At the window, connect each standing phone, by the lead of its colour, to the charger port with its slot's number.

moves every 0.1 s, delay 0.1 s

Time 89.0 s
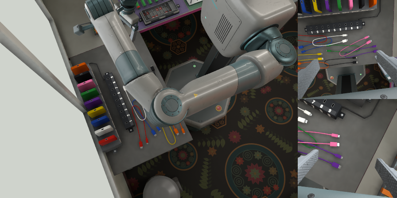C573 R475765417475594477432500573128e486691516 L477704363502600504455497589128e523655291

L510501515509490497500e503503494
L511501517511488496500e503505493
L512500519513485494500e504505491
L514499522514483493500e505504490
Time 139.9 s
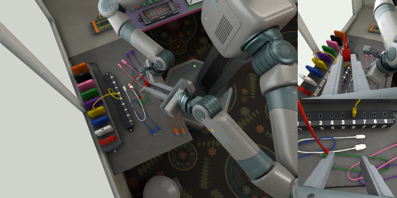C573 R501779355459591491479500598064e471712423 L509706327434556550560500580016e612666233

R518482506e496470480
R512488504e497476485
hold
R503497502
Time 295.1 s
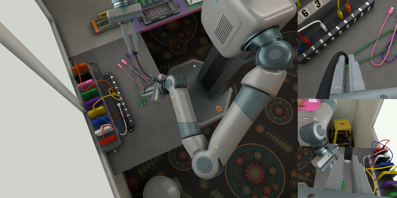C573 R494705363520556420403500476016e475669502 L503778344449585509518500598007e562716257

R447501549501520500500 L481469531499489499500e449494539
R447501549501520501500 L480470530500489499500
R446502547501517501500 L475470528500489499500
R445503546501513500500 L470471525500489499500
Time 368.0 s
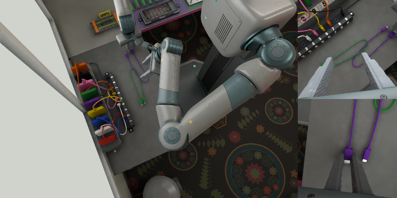C573 R485803419500600500411500454016e474699495 L504758367458590505512500599064e533704279

R510463482496501498500
R514455474492501496500
R518448466487502493500
R520445460482502491500
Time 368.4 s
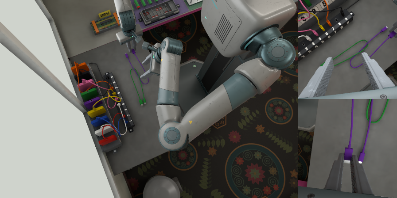C573 R488792414503600495411500455016e474696496 L504758366458590505512500599064e533704279

R522443457479503489500e504482514
R522442456478502489500e504483513
R520441458478502489500e505484514
R516440461478502489500
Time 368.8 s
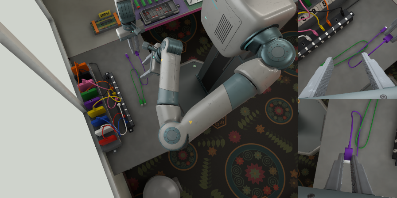C573 R495771398514594469409500458016e475689501 L504758367458590505512500599064e533704279

R511439466478503489500
R505438472478503490500
R498436479477503490500
R492435484477503490500
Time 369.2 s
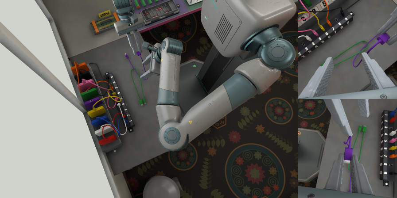C573 R497753389522583449408500460016e477685506 L504758366458590505512500599064e533704279

R488433488477503490500
R487433490478502491500e518493525
R490435492482502493500e514491519
R492439494487501495500e508489511
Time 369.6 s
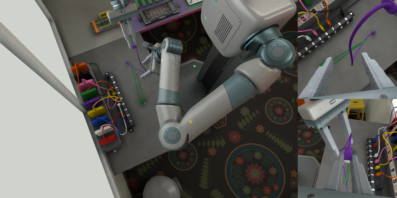C573 R492729385528563428407500463016e485682517 L504758367458590505512500599064e533704279

R497443496
R500447498496500498500
R502449499
R502450499
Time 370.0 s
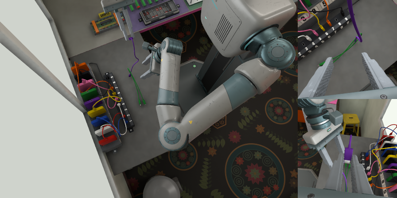C573 R491710384529557423407500464016e487677519 L504758366458590505512500599064e533704279

R502450499500500500500
R502451499e496480495
R502456499
R502462499
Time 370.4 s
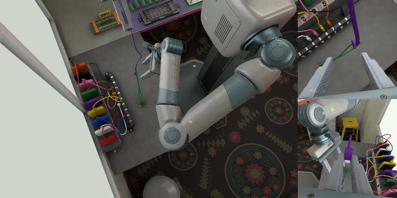C573 R491694384529557423407500464016e486671518 L504758367458590505512500599064e533704279

R503475499
hold
hold
hold
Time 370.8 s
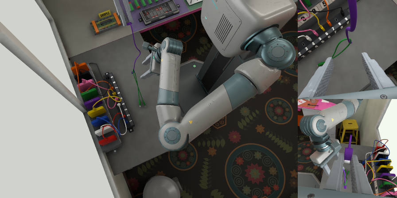C573 R491688384529557423407500464016e485669517 L504758367458590505512500599064e533704279

hold
hold
hold
hold
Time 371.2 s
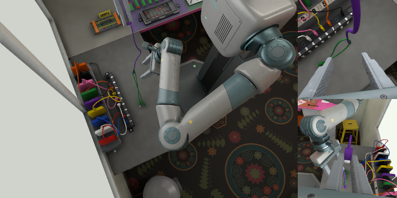C573 R491688384529557423407500464016e485669517 L504758367458590505512500599064e533704279

hold
R502500499
hold
hold
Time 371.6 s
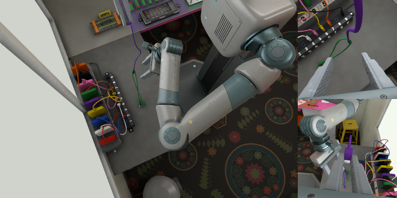C573 R491689384529557423407500464016e485669517 L504758367458590505512500599064e533704279

hold
hold
hold
hold
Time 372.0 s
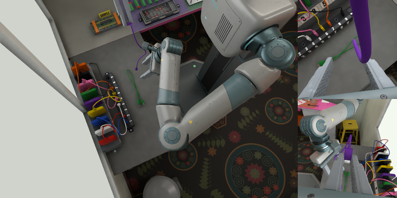C573 R491689384529557423407500464016e485669517 L504758367458590505512500599064e533704279

hold
hold
hold
hold
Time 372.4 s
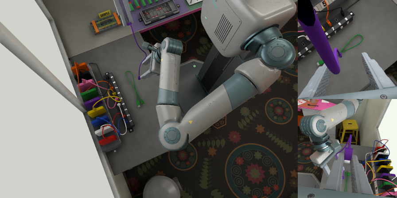C573 R491689384529557423407500464016e485669517 L504758367458590505512500599064e533704279

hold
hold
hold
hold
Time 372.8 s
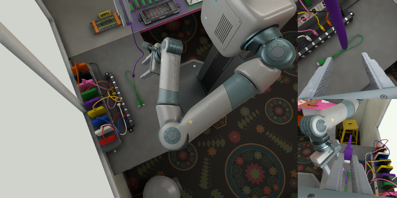C573 R491689384529557423407500464016e485669517 L504758367458590505512500599064e533704279

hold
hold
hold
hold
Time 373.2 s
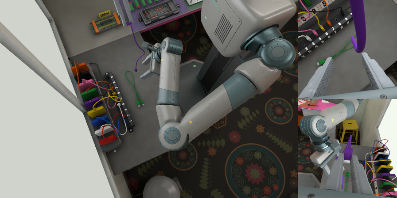C573 R491689384529557423407500464016e485669517 L504758367458590505512500599064e533704279

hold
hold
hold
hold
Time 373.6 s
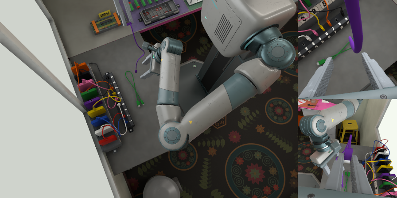C573 R491689384529557423407500464016e485669517 L504758367458590505512500599064e533704279

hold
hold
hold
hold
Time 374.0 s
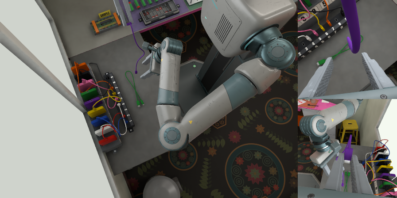C573 R491689384529557423407500464016e485669517 L504758367458590505512500599064e533704279

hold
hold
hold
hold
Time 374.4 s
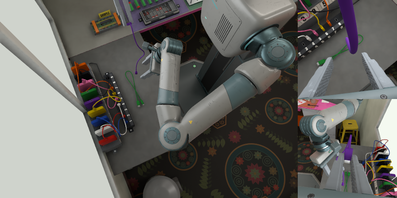C573 R491689384529557423407500464016e485669517 L504758367458590505512500599064e533704279

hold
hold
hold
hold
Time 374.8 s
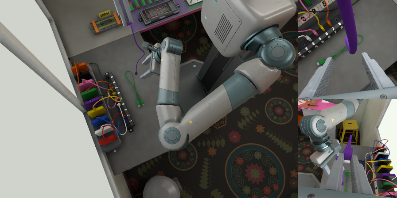C573 R491689384529557423407500464016e485669517 L504758367458590505512500599064e533704279

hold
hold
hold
L496511502500495503487
L491522505500491506471
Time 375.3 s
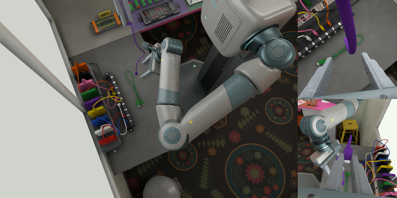C573 R491689384529557423407500464016e485669517 L503758367457590505512500599059e533704279

L486530506501488508500
L482529506500488508491e499527517
L480523503500491506500e499517512
L481515501
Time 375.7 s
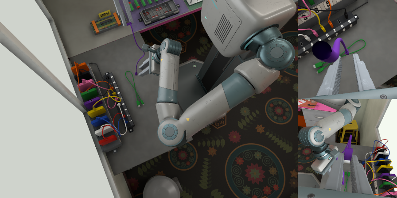C573 R491689384529557423407500464016e485669517 L499766368451587500501500600026e533712284

L487507500
hold
L498500499
L500499499500500500474
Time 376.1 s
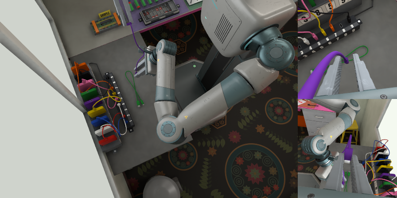C573 R491689384529557423407500464016e485669517 L494771369449586498497500600026e533714286

L501499499
hold
hold
hold
hold
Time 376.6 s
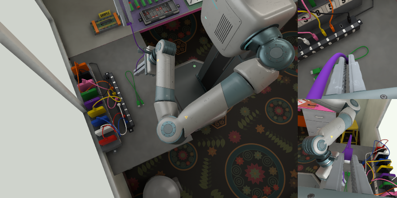C573 R491689384529557423407500464016e485669517 L494771369449586498497500600007e533714286

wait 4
R492506502500506500500 L502497496501498500500
R481514504499512500500 L501494492501497500500
R471521507499518500500 L501491489500495499500
R466525509498522500500 L500489488500494499500
R463526510499523500500 L500488487500493498500
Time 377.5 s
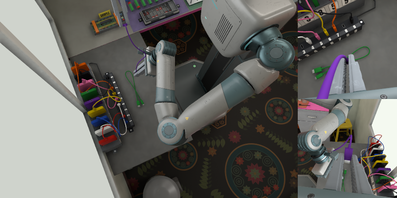C573 R485693385519556420403500477016e490671522 L494769366450586497493500600007e533713284

R461527510499523500500 L498487485500492498500
R455526507499521500500 L491482480500491498500
R448525505499519500500 L481476474500490498500
R442520501499513501500e495504495 L470469468500490498500e499473486
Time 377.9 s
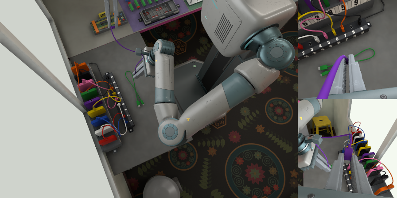C573 R471703389498555416400500502016e494674527 L492764361452587492484500599007e533710282

R441515497500508501500 L463465466501490498500e499469485
R442510494 L458463464501491499500e499467486
R445508493 L456463464501491499500
R449508494 L454467465501492499500
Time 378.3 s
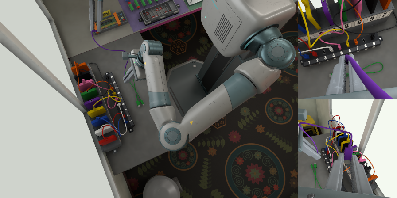C573 R450708388491555417401500511016e489675522 L479753350456589487473500596007e533699277

R455507495 L454472467500492499500
R466506497 L460480473500494500500
R476505498 L469487480500496500500
R485503499 L477493486
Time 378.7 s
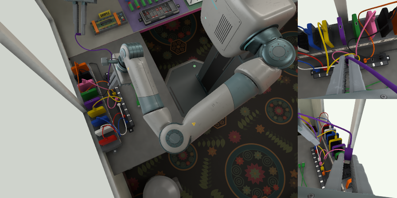C573 R436711387490555417401500512016e485677517 L463745340459590484465500594007e532694277

R489502499 L480495488500498501500e496494504
R488503499 L475497486500498501500e496494504
R486506499 L468498482500497500500e494495507
R487508499 L466501482e494496507
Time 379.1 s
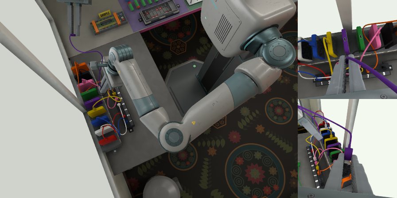C573 R431712387490555417401500512016e483678515 L455743336459590483462500593007e531692278

R489509500 L467503483
R493508500 L472504486
R495506501 L478504488
R499504500 L486502493
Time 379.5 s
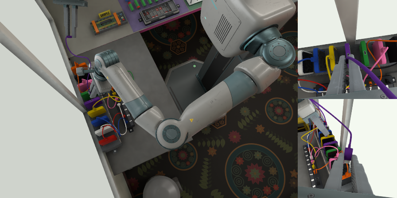C573 R427715387490555417401500512016e482680514 L445745331460590483461500592007e529691280

L494501496
hold
L501499499
hold
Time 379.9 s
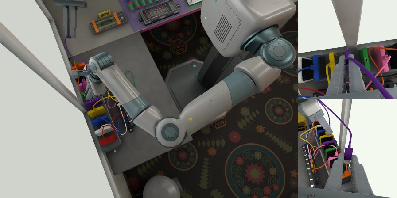C573 R426717387490555417401500512016e482680513 L441746330459590483461500592007e528691281

hold
L502509500501500499500
L501518500502500498500
L501525500
L501524499501500498500
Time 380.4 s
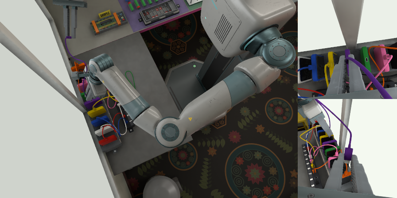C573 R426717388490555417401500512016e482680513 L441750330461591484461499592007e529694281

L502519499
L502513500
L502511500
L502510500
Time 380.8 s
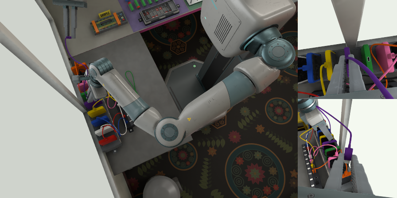C573 R426717387490555417401500512016e482680513 L441756330462591484461500592007e529697282

L502512499
L502514499
L502514499
hold
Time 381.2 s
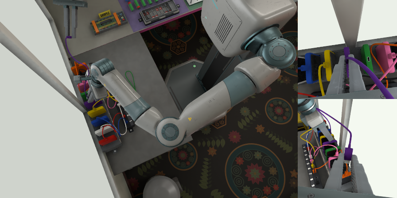C573 R426716388490555417401499512016e482680513 L441757330461590484461500592007e529699282

hold
R500499499
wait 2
L502505499
L502500499
L502497499e498494501
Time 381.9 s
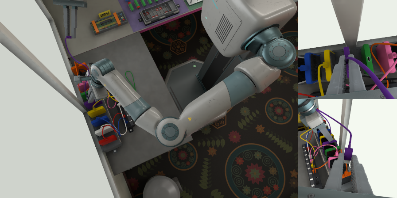C573 R426717387490555417401500512016e482681513 L441757330461591484461500592007e529699282

L502495499
L502494499
hold
hold
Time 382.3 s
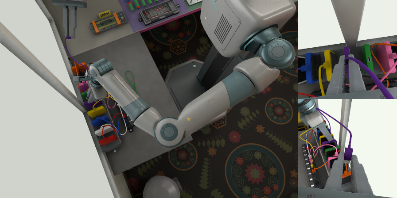C573 R426717387490555417401500512016e482680513 L441757329462591484461500592007e529697282

hold
hold
hold
L502502500
L502504500
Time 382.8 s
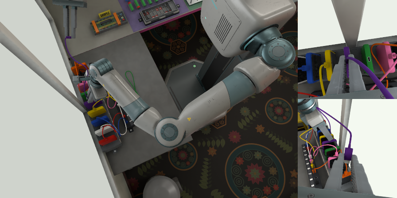C573 R426717387490555417401500512016e482680513 L441756329462591484461500592007e529697282

L502504500
L502502500500500500512
hold
hold
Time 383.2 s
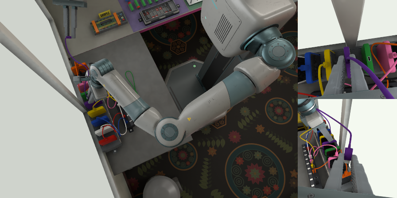C573 R426717388490555417401500512016e482680513 L441758330462591484461500592019e529697282

hold
R503500499 L502497500
R512506496 L507489502
R523513493 L514480505500500500503
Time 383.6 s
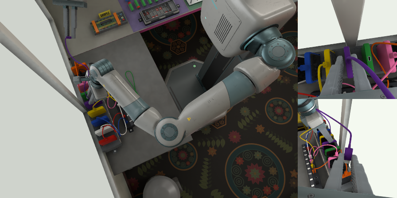C573 R427717387490555417401500512016e482680514 L441757330462591484461500592019e529697282

R537523488 L528477512
R546529485e502505502 L543478518501500500503
R553533483e501503501 L555484522501501500500
R555535482e499505498 L561488522503502501500
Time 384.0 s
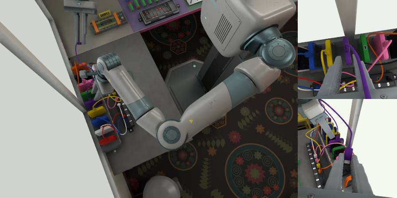C573 R439726383489555417401499512016e484682515 L453750335462591485461499592025e531696278

R556535481 L562495515507506501500
R556536480501499499500 L560501508512510502500e539514461
R555535477 L554506499515513503500e552517453
R553536474 L549508494517514504500
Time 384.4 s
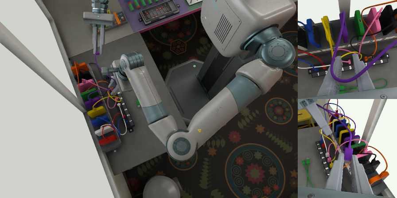C573 R457739376490555417401500512016e483685513 L472749338458591498470489595025e542699266

R550534469 L545509491518515504500
R547534465 L544509490519515503500
R544533461 L543508490519515503500
R542533459 L543508490519515502500
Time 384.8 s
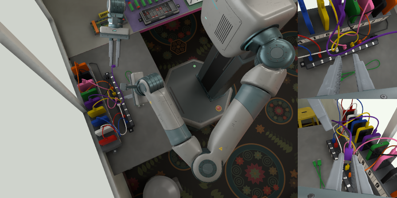C573 R473751365491556417401500511016e479700504 L486753335457587524487468594025e565706251

R541533458 L543508490519515502500
R540533459 L543509492519515502500
R540532459 L539514497517513502500
R539531461501501500500 L532519504514510502500
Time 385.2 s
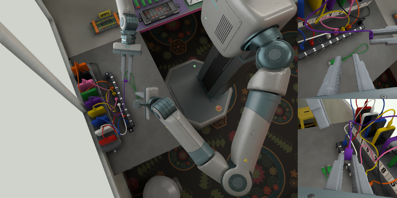C573 R484761352491556417401500511016e479714494 L499756332461580546502451587025e583708243

R534526467 L521523510509506501500
R526520475 L512523514
R515512486 L505516512
R507505494
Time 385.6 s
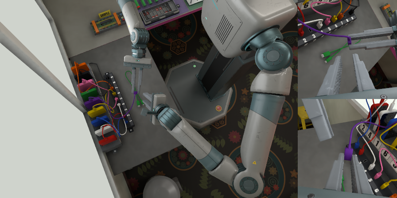C573 R495769341490556418401500512016e481730480 L505763334464574557508442581025e595712241

R503501499
hold
hold
hold
hold
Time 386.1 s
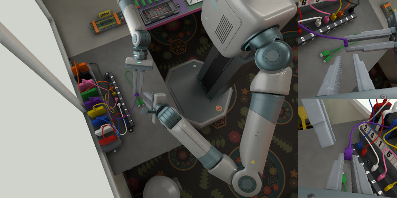C573 R496770340490556418401500512016e482732478 L506764335464574557508442581025e595713242

hold
R500499502 L500499502
R499499503
hold
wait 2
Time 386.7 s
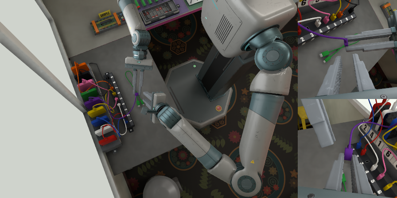C573 R495770340490556418401500512016e482732478 L505764336464574557508442581025e594714242

hold
L493500502500501500500
L486501504
L479502505499502501500
L478502506
